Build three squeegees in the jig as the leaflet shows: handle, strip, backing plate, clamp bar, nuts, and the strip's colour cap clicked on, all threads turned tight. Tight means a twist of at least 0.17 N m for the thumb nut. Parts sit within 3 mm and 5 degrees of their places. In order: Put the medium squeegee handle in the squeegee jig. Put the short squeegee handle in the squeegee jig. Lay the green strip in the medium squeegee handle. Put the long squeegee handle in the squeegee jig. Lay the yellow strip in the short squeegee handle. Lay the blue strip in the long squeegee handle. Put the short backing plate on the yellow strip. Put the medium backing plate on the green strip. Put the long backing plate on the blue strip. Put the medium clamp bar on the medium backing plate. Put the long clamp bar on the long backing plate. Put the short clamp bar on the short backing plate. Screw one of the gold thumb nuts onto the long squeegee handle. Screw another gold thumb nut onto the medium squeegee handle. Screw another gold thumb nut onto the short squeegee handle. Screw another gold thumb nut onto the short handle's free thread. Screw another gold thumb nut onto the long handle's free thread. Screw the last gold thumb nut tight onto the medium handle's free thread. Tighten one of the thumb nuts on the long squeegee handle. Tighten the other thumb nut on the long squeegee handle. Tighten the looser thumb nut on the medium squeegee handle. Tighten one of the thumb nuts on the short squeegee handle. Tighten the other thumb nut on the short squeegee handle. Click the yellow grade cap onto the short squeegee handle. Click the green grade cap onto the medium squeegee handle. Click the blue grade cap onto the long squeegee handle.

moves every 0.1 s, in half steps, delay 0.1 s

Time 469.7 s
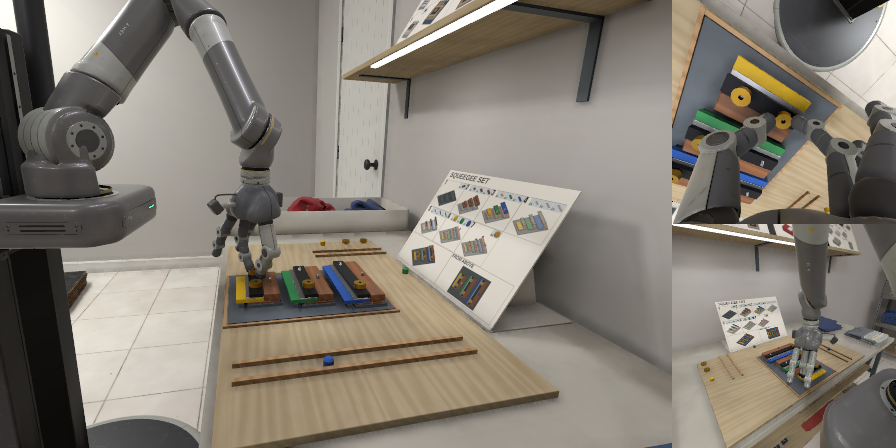C513 R458566432497600504432495574020t500476676i530610668m500520678r470611668e405425470

R500500500500530500500e500544562
hold
hold
R500500500
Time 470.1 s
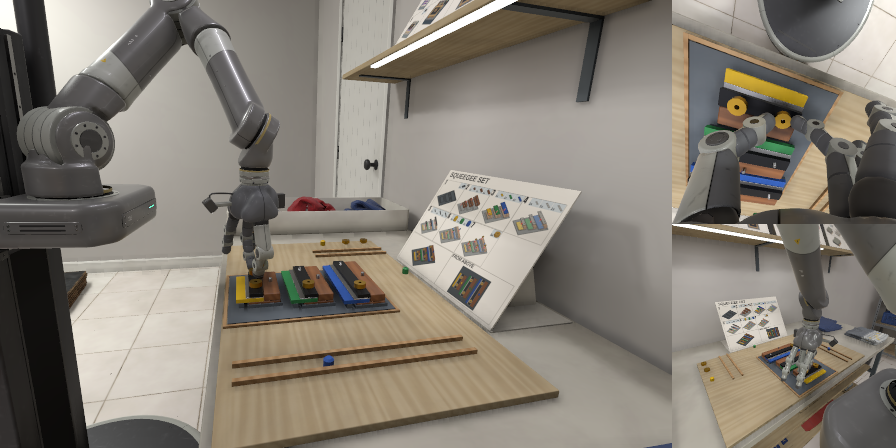C513 R458566432498600504447495585020t500476676i530610668m500519678r470611668e405432481

Rm500497499
Rt500501500m500499500e500506507
R500500500500498500500t500499500m500501500e502512513
Rt500498500m500502500e501508509
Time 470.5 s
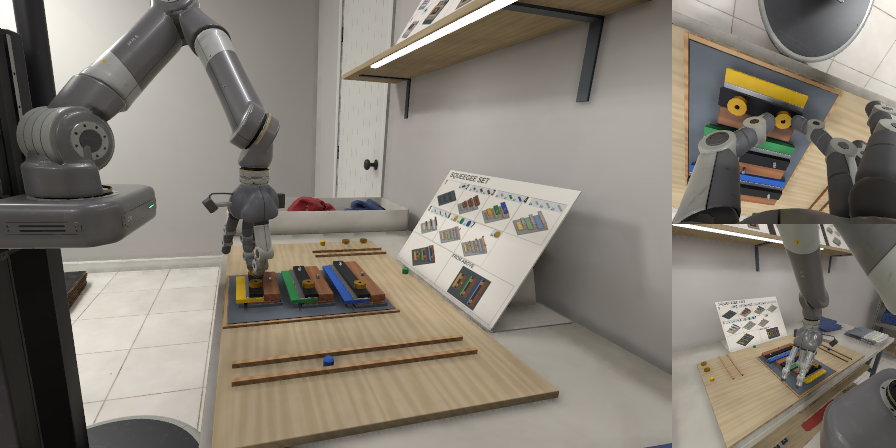C513 R458566432498600504447495584021t500476676i530610668m500520679r470611668e405433482

R500500500500496500500t500496500m500503500
R500500500500468500500t500496500m500505500e499498496
R500500500500434500500i500502499m500505500r500502499
R500500500500414500500t500499500i500508495r500508495
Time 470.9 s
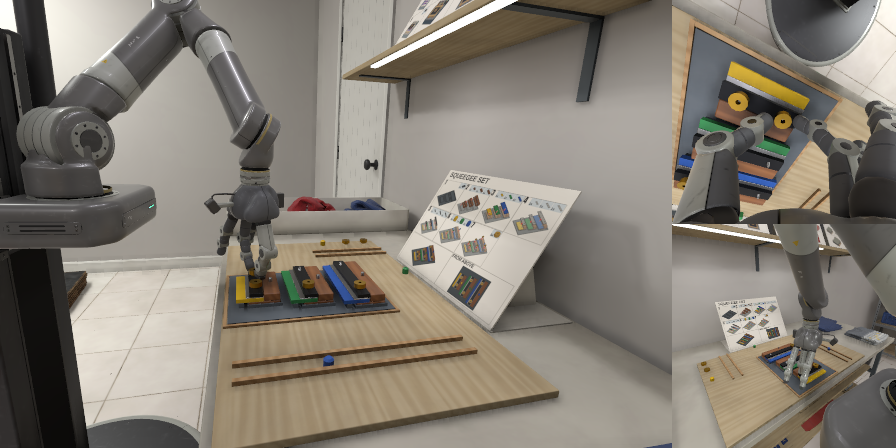C513 R458566433497600503432495573028t500472676i530610668m500524679r470611668e405433482

R500498497500400500500i500510493r500510492
R500498500500392500500i500510493r500509493
R501500502500390500500i500507494r500505496
R500500500500390500500e497466438
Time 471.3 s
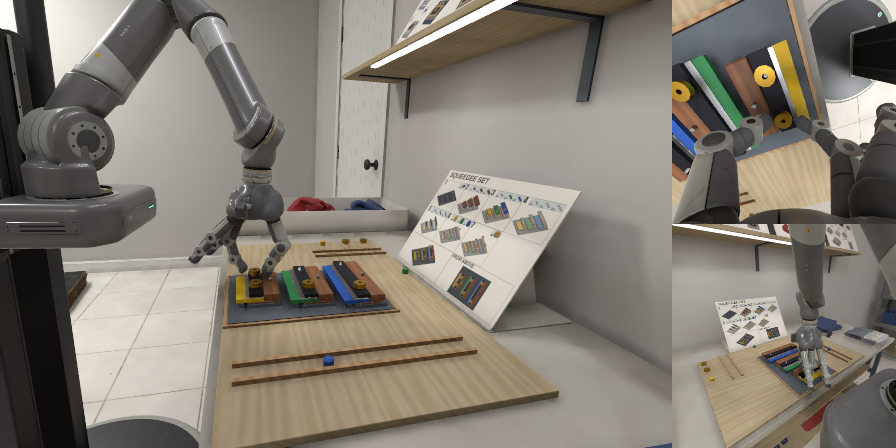C513 R458566433495600500400495503032t500471676i530621660m500526679r470619662e405426472

R500500500500394500500i500503498r500504496
R499500498500394500500
R498500501500392500500r500504496
R498500501500392500500
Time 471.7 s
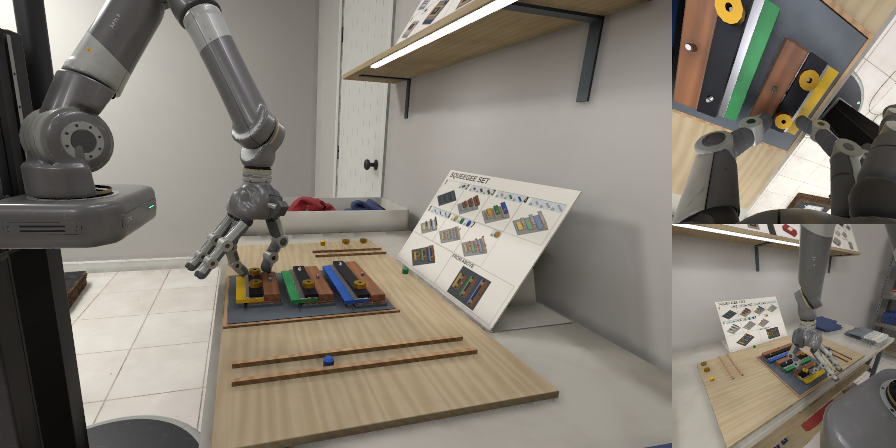C513 R458566432496600497431495428032t500471676i530625657m500526679r470621660e404419459

R500498500500390500500
R500498500500390500500
R499500498500390500500
R497500500500390500500
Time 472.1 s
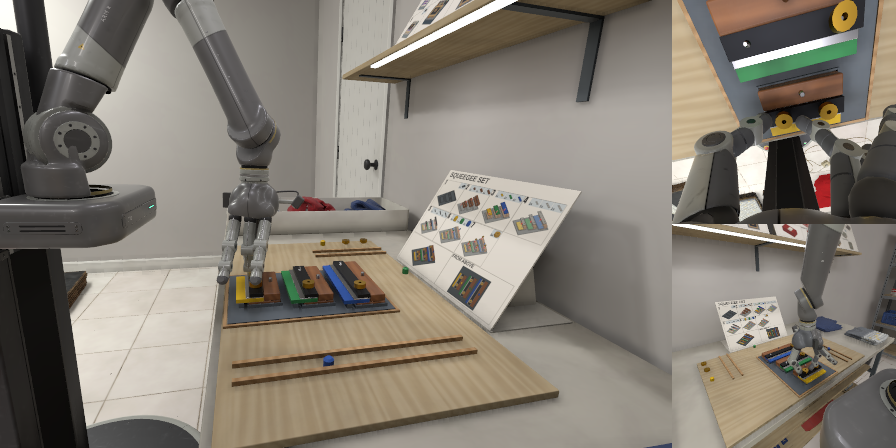C513 R458566433500600495510495401032t500471676i530625657m500526679r470621660e403416449

R500500500500392500500
R500500500500396500500r500505496
R500500500500400500500
R499500498500402500500r500503497
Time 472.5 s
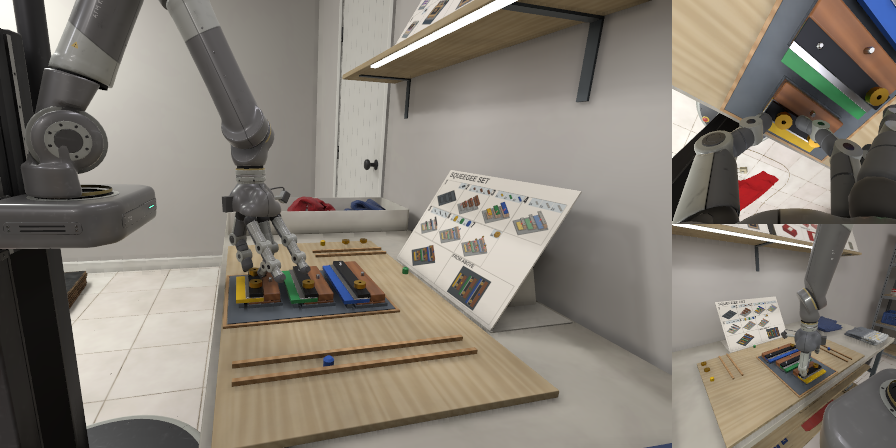C513 R458566433504600497580495440032t500471676i530625657m500526679r470623658e403414441

R499500498500406500500
R500500500500408500500
R500498500501408502500
R500500500501408502500
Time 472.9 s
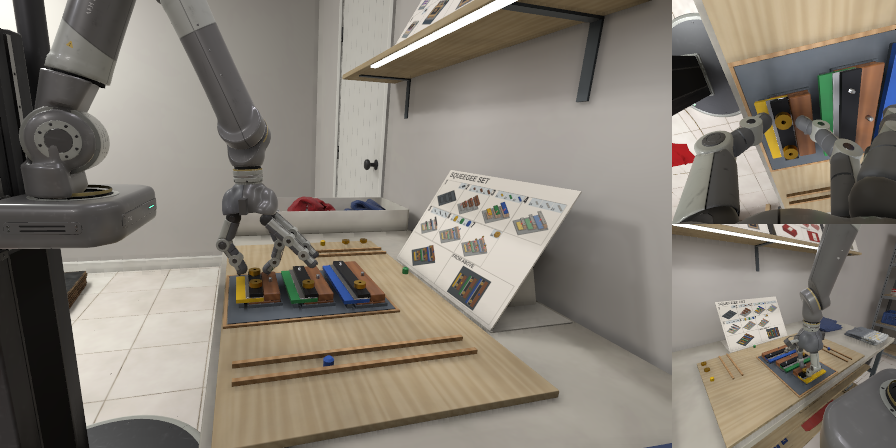C513 R458566433505600500599495510032t500471676i530625657m500526679r470625656e403413434

R502500499500408500500
R502500499500406500500
R500500500500404500500
R499500498500404500500
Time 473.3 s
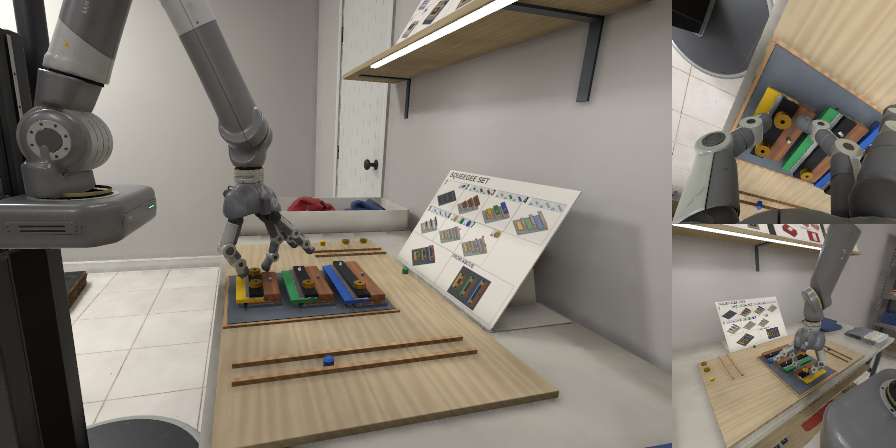C513 R458566433503600503568495574032t500471676i530625657m500526679r470625656e404413429

R500500500500404500500
R500500500501402502500
R500500500501398502500
R502500499500394500500
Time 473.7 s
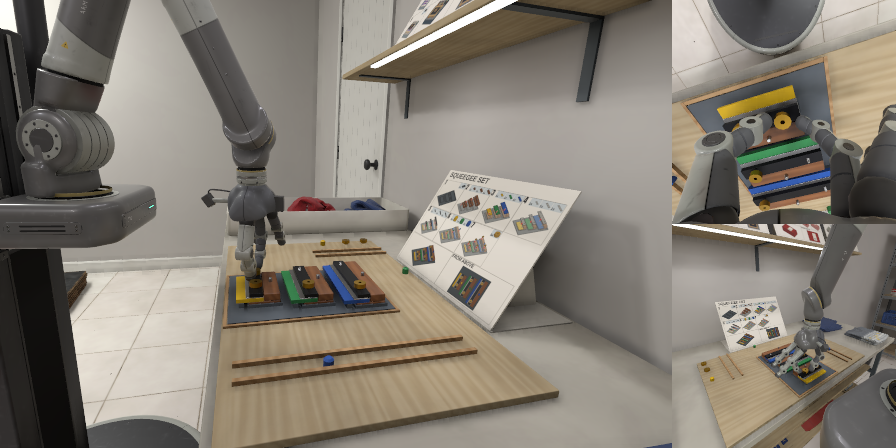C513 R458566433500600505498495600032t500471676i530625657m500526679r470625656e405413425

R500500500500392500500
R500500500500390500500
R500500500500390500500
R500500500500402500500
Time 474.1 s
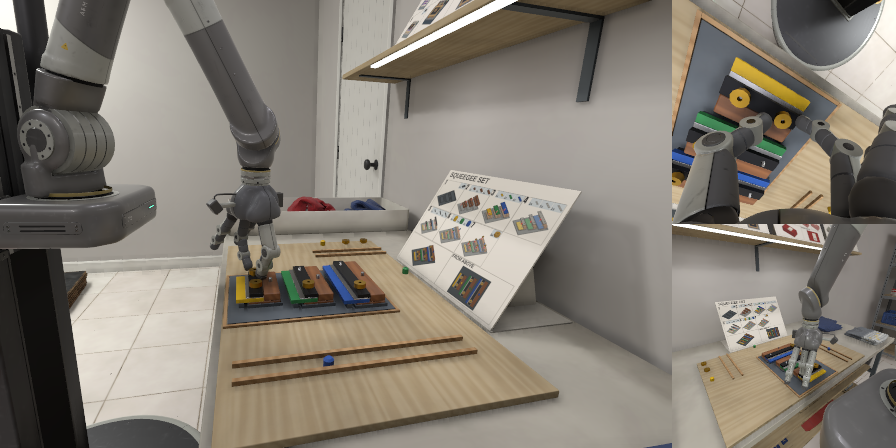C513 R458566432496600503424495564032t500471676i530625657m500526679r470625656e407414421

R501500502500434500500
R501500502500458500500
R500500500500466500500
R500500500500468500500
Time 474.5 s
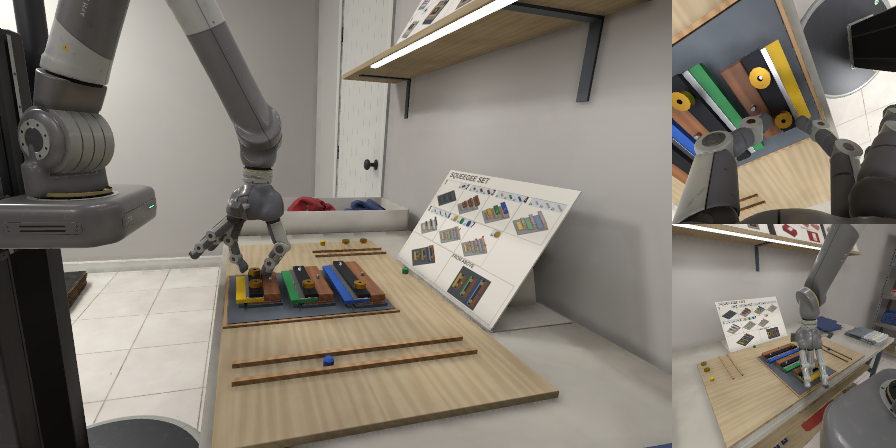C513 R458566433495600501402495521032t500471676i530625657m500526679r470625656e409414419

R499500498500468500500
R497500500500468500500
R498500501500478500500e502502482
R500500500500492500500
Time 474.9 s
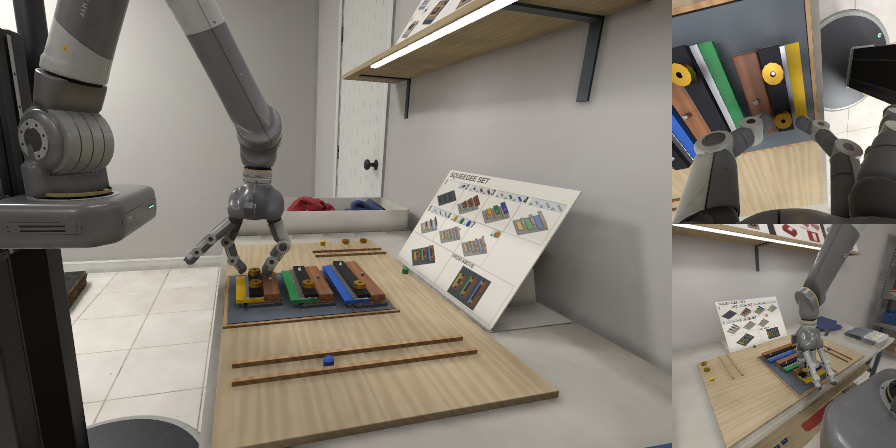C513 R458566433495600500400495496032t500471676i530625657m500526679r470625656e409415418

hold
hold
Rt500502499m500498499
Rt500506499m500494499
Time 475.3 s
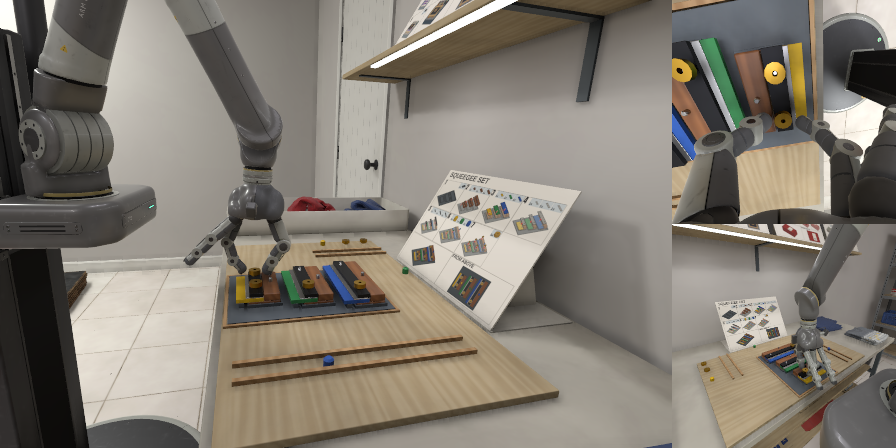C513 R458566433495600499400495495032t500471676i530625657m500526679r470625656e409415416

Rm500494500
Rt500505500
Rt500504500m500495500
Rt500499500m500495500
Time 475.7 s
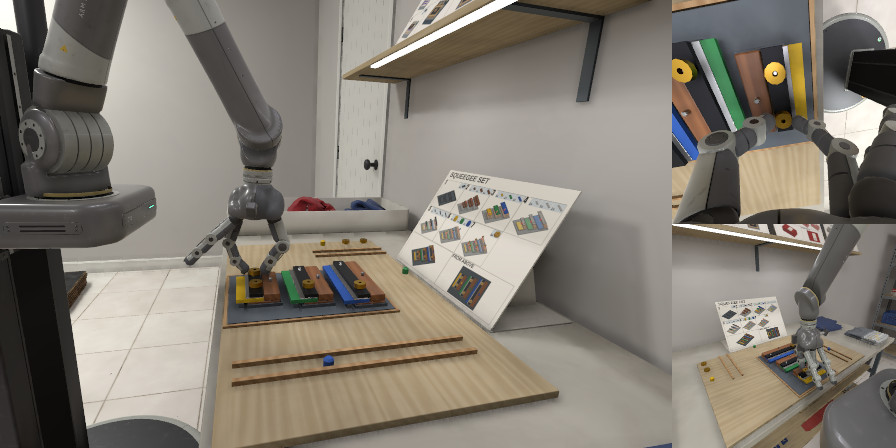C513 R458566433495600500400495495021t500476676i530625657m500520678r470625656e409415416

Rt500501499m500498499r500499501
Rt500503499i500496504m500495498r500495504
Ri500493506m500496498r500493506
Rt500504499i500493506r500493506
Rr500493506
Ri500496503r500493505
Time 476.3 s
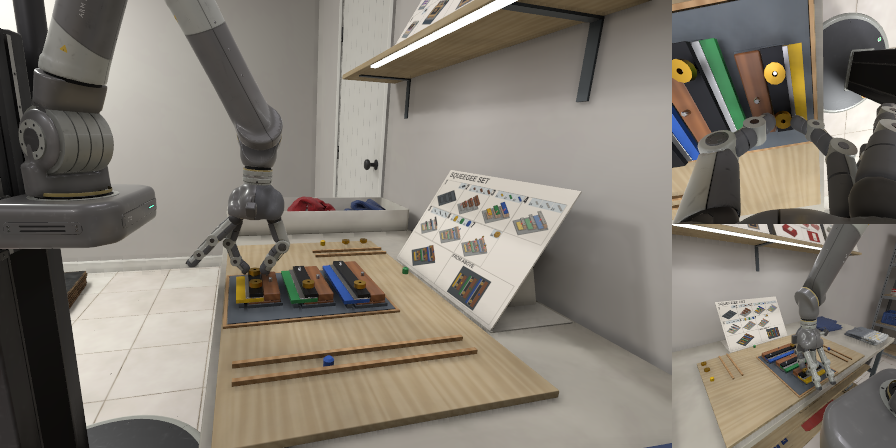C513 R458566433495600500400495495020t500476676i530619662m500519678r470619662e409415416

hold
Ri500497502
R500500500500530500500i500497502r500498501
R500500500500576500500i500497502
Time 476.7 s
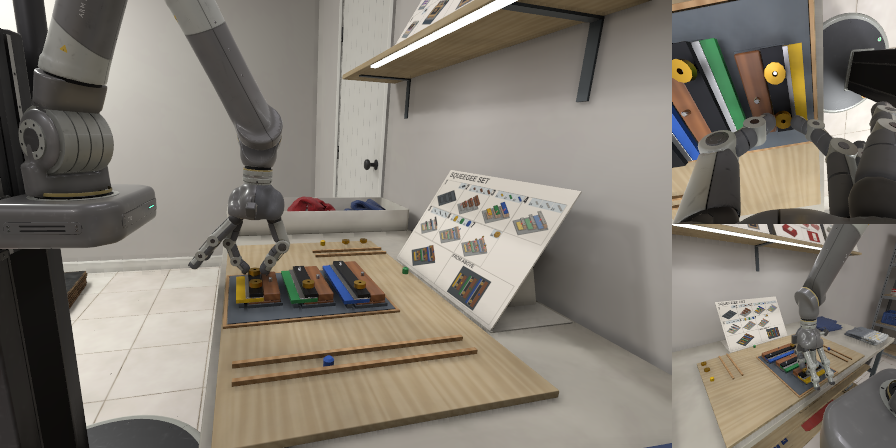C513 R458566433495600500400495495019t500477676i530615665m500519678r470612667e409415416

R500500500500604500500i500497502
R500500500500610500500
R499500498500610500500
R499500498500612500500
